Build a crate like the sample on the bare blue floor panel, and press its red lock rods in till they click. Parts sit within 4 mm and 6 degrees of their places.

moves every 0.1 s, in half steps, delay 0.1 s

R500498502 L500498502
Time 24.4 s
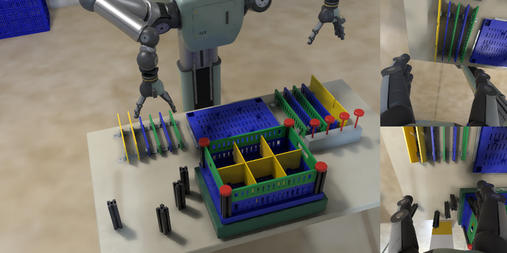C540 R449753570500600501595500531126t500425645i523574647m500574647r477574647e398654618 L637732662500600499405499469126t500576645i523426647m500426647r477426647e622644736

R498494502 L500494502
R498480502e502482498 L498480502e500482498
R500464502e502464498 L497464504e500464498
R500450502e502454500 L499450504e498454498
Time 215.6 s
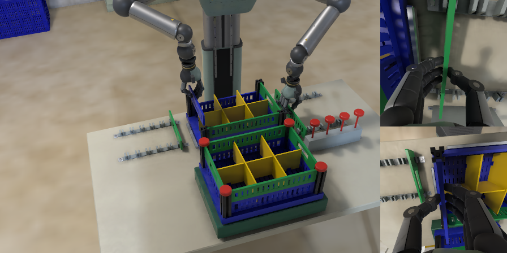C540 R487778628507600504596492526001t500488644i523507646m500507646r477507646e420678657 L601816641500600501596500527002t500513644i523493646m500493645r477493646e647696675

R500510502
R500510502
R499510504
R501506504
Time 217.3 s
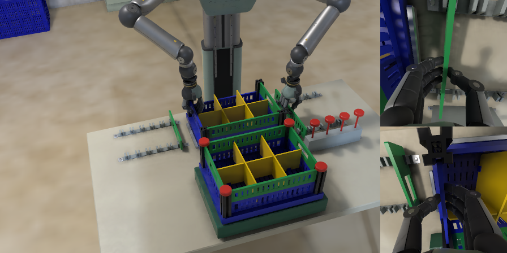C540 R486804629506600504596493526001t500488644i523507646m500507646r477507646e426692654 L601816641500600501596500527002t500513644i523493646m500493645r477493646e647696675

R500528502
R500518502
R500510502
hold
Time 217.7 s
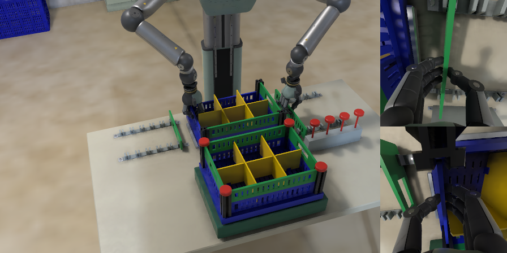C540 R486809629506600504596493526001t500488644i523507646m500507646r477507646e427695654 L601816641500600501596500527002t500513644i523493646m500493645r477493646e647696675

hold
R498498502t500521489i500487494m500488494r500487494 L500476502
R498496502t500507497i500495498m500496498r500496498 L502450502
Rt500499500i500501500m500501500r500501500 L502420502
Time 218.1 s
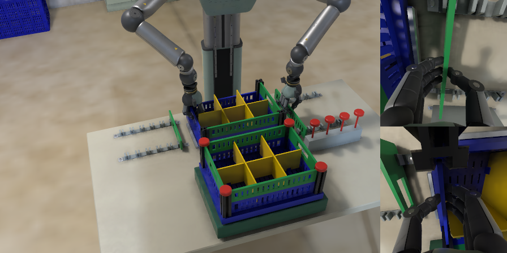C540 R486810629507600503596493526002t500488644i523507647m500508646r477507646e427695654 L601814641500600501596500527002t500513644i523493646m500493646r477493646e648695675

R500494502 L499402504500502500500
L491386502500506500500e513436507
R500490502t500500499i500501500m500501500r500501500 L480380506502510500500e504430503
R498470502t500498500i500503500m500503500r500503500e498482498 L457386512502524498500t500474486i500518491r500516492e486436489
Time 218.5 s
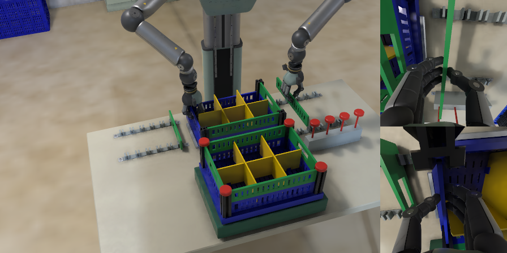C540 R486809629506600503596493526006t500486644i523509647m500509647r477509647e426695654 L601794641499600500597501525002t500512644i523493647m500493646r477493646e652684678

R491446502t500493500i500509500m500509500r500509500 L433402517502538498500e470446476
R464430507499500504500t500489500i500511499m500511499r500511499 L412432523502550500500e449462459
R432428513499500506500t500492501m500509500r500509500 L399462527504558503500e436476451
R404454514496500507500t500496501i500505500m500505500r500505500 L395482528504560503500e425486446
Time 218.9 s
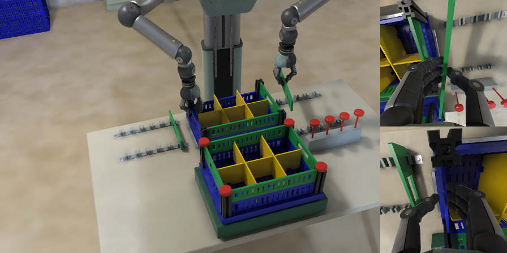C540 R483799629505600503596494526018t500481644i523516647m500516646r477516647e422688656 L588774645499600501600501499002t500512644i523493646m500493646r477493646e647672674

R391494515496500509500 L395492526504560503500
R416540512t500501500 L395494526502560502500
R451570509499500504500t500501500 L397496525502560502500
R479570504 L399496525503560505500e410496462
